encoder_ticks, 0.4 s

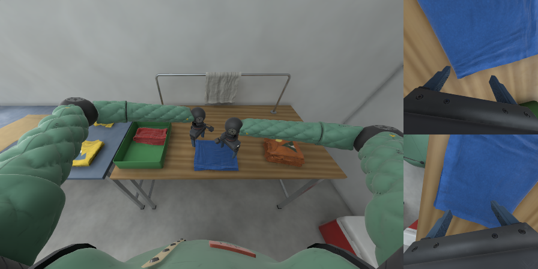R joints 69 47 -93 117 -112 81 -54, 636 -160 66, 0 -1 -100, 81 58 0, 90. L joints 79 29 -102 100 -104 75 -51, 728 22 60, -1 0 -100, -82 57 1, 90. Torso joints 771. Base. Head 0 46. Camera 146 -2 730, 69 0 -73, 0 -100 0
2831,2583,994,3377,772,2967,1437,90,2943,2377,885,3184,870,2897,1472,90,771,0,0,2048,2048,2571

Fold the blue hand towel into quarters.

2847,2551,962,3407,766,2967,1315,90,2960,2371,869,3172,884,2879,1271,90,770,0,0,2048,2048,2571
